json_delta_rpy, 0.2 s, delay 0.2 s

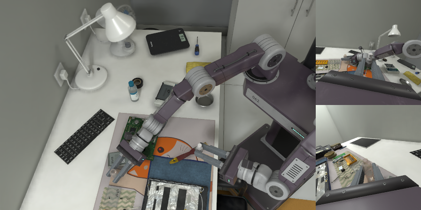R 778 -254 40, 91 16 -37, 17 -98 0, 28. L 497 -65 221, 34 -92 -18, -94 -34 0, 23. Camera 810 236 1109, -29 -50 -82, -80 59 -8

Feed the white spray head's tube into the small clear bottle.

{"right": {"position": {"x": -15.4, "y": 10.6, "z": 18.7}, "rotation": {"roll": 0.1, "pitch": -0.1, "yaw": 1.7}, "grip": 0.20}, "left": {"grip": 0.15}}
